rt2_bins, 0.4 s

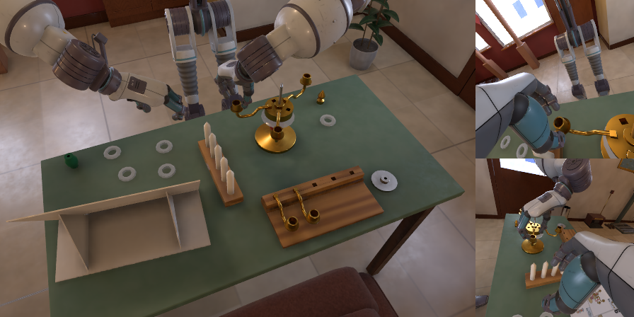R 535 -264 262, -28 17 -94, 49 87 1, 64, tips 22 16 153, 33 100 155, 9 100 154. L 511 -37 219, -4 6 -100, 91 41 -1, 45, tips 21 -26 153, 34 -90 154, 9 -91 154. Base. Camera 1267 -291 941, -58 20 -79, 32 95 0

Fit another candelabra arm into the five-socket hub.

0 128 128 128 128 128 128 119 128 128 128 128 128 128 128 128 128 158 136 147 128 126 178 160 128 128 128 128 128 128 128 128 128 128 128 128
